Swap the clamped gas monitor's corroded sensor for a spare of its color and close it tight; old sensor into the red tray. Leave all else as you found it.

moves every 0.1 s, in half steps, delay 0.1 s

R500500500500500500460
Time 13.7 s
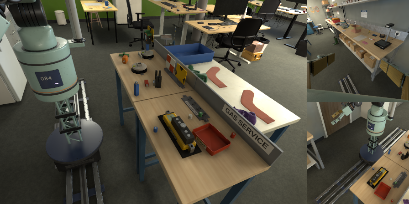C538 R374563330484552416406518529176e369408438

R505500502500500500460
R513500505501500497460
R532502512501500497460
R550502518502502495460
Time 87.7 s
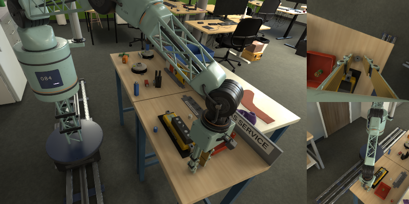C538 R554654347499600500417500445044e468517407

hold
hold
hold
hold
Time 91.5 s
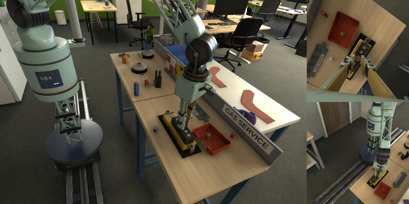C538 R541635386499600500430500428024e462475430

hold
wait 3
R500502500500506500500
R500502500500534500500
R500502500500564500500
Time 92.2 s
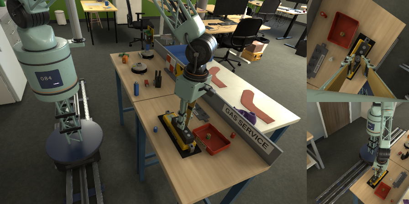C538 R541635386499600500427500432024e462475430

R500502500500578500500
R500502500500580500500
R500502500500580500500
R500502500500580500500
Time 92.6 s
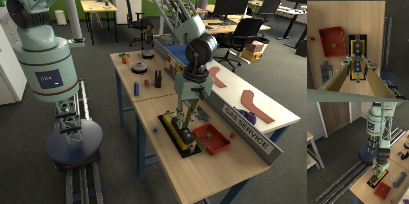C538 R541635386500600501400500491024e462475430

R500502500500580500500
R500502500500580500500
R500502500500580500500
R500502500500580500500
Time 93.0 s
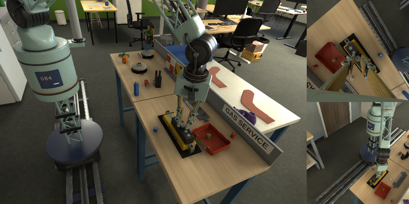C538 R541635386500600501414499550024e462475430

R500502500500580500500
R500502500500580500500
R498502501500580500500
R498502501500580500500
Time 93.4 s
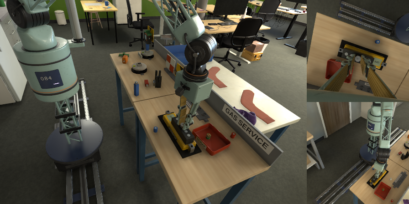C538 R541635386500600501452500588024e462475430

R498502501500580500500
R498502501500580500500
R498502501500580500500
R498502501500580500500
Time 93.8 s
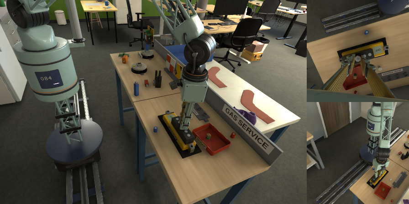C538 R541635386501600500511500599024e462475430

R498502501500580500500
R498504501501580502500
R498504501501580502500
R498504501500580500500
